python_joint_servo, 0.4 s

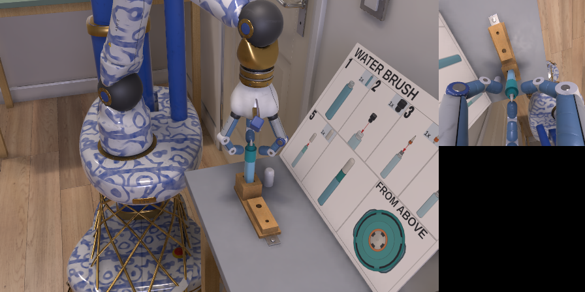R joints -44 13 -8 89 1 78 165, 409 260 117, 0 -1 -100, -64 -77 1, 34, tips 0 -25 132, 22 12 132, -21 13 133. Torso joints 320. Base. Camera 1104 88 633, -80 13 -58, 15 99 1
arm.servo_j([-0.768, 0.233, -0.147, 1.549, 0.023, 1.366, 2.887])
arm.gripper.move(0.034)
arm.move_thumb(0.000, -0.025, 0.132)
arm.move_index(0.022, 0.012, 0.132)
arm.move_middle(-0.021, 0.013, 0.133)
torso.move(0.320)
base.move(0.000, 0.000, 0.000)

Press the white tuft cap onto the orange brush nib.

arm.servo_j([-0.789, 0.258, -0.059, 1.379, -0.061, 1.527, 2.459])
arm.move_thumb(0.000, -0.024, 0.132)
arm.move_index(0.021, 0.012, 0.132)
